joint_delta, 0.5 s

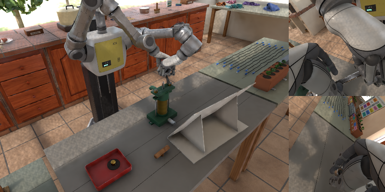R joints 150 23 -131 117 128 2 13, 536 124 202, 16 -5 -98, 30 95 0, 4, tips 17 41 134, 26 62 135, 6 61 135, -11 43 71. L joints 93 45 -65 79 138 -94 -58, 594 78 221, -18 7 -98, 55 84 -4, 9, tips 17 -33 123, 18 -69 124, 7 -47 80, -11 -43 71. Torso joints 596. Base. Camera 1269 -652 765, -63 53 -57, 65 76 -3

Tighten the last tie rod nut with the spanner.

R509503491516503512497499t500502500i500500500m500500500r500500500 L499504500508500511512501t500500500i500500500m500500499r500500500 B500500500
